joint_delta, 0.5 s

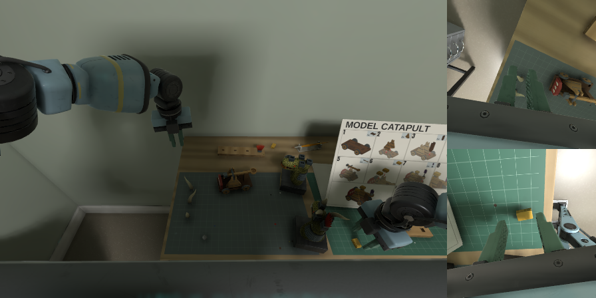R joints 90 77 -122 117 -112 56 128, 295 -407 45, 1 0 -100, -99 -15 -1, 42. L joints 105 16 -122 65 111 -68 53, 560 150 173, 0 1 -100, 19 -98 -1, 15. Torso joints 518. Base. Camera 90 -1 642, 68 0 -73, -1 -100 0

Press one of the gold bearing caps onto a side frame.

R455472493469471455526500
